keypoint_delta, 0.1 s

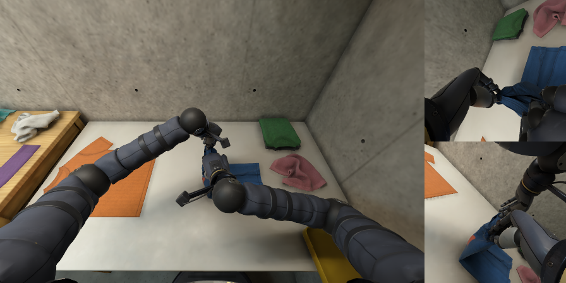R -9 502 300, -2 96 29, -24 -29 93, 0, tips 14 41 125, 24 52 126, 4 52 126, -12 47 122, -28 49 110. L -9 501 417, -15 99 2, -58 -7 -81, 0, tips 14 -38 125, 21 -53 126, 2 -50 127, -12 -47 122, -28 -49 109. Base. Head 0 49. Camera 675, 0 75 66, 100 0 0

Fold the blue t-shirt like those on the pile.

R499500500501501500501501500t502520492i496486494m500493497l500500500 L499500500501501501501501501t506458478i498522490m504513493l500499500 B500500500
